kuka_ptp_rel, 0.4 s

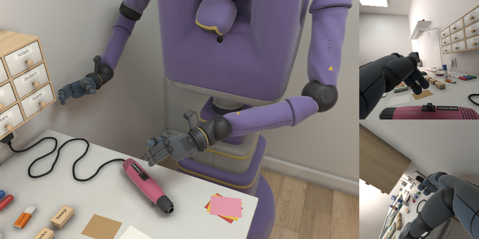R joints -31 40 0 96 39 32 97, 368 -416 111, 76 65 8, 65 -75 -12, 83, tips 17 -11 104, 26 92 107, 7 92 107. L joints 33 14 -66 80 -61 -25 132, 527 -51 100, 44 -68 -58, -81 -3 -58, 0, tips 44 -84 67, 26 -41 107, 7 -41 107. Torso joints 361. Camera 1038 265 666, -73 -34 -59, -41 91 -1

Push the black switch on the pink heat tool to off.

R: PTP_REL {A1 -0.05, A2 0.01, A3 0.04, A4 0.05, A5 0.02, A6 0.00, A7 0.00}
L: PTP_REL {A1 0.69, A2 -5.43, A3 -0.92, A4 -10.38, A5 -12.37, A6 0.87, A7 12.26}
